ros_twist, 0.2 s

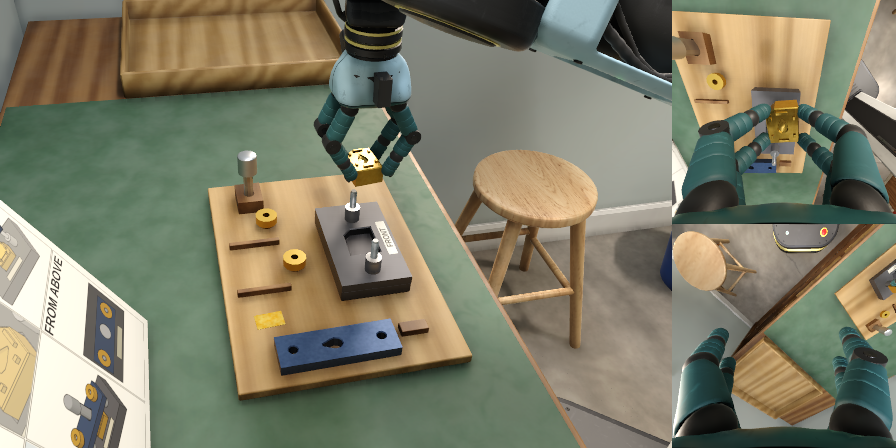R 499 -147 1115, 0 0 -100, 0 100 0, 112, tips 19 -66 131, 19 66 131, -19 66 131, -19 -66 131. L 437 154 915, -2 2 -100, -72 -69 0, 24, tips 19 20 130, 19 -21 130, -19 -22 131, -19 23 130. Camera 179 743 1334, 34 -70 -63, -88 -47 4

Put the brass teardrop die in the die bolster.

right_twist: {linear: {x: -0.001, y: 0.002, z: 0.001}, angular: {x: 0.00, y: 0.00, z: 0.00}}
right_gripper: {position: 0.112}
right_thumb: {thumb_x: 0.000, thumb_y: 0.000, thumb_z: 0.000}
right_index: {index_x: 0.000, index_y: 0.000, index_z: 0.000}
right_middle: {middle_x: 0.000, middle_y: 0.000, middle_z: 0.000}
right_ring: {ring_x: 0.000, ring_y: 0.000, ring_z: 0.000}
left_twist: {linear: {x: -0.064, y: 0.121, z: -0.075}, angular: {x: 0.04, y: 0.02, z: -0.26}}
left_gripper: {position: 0.010}
left_thumb: {thumb_x: 0.000, thumb_y: 0.000, thumb_z: 0.000}
left_index: {index_x: 0.000, index_y: 0.000, index_z: 0.000}
left_middle: {middle_x: 0.000, middle_y: 0.000, middle_z: 0.000}
left_ring: {ring_x: 0.000, ring_y: 0.000, ring_z: 0.000}
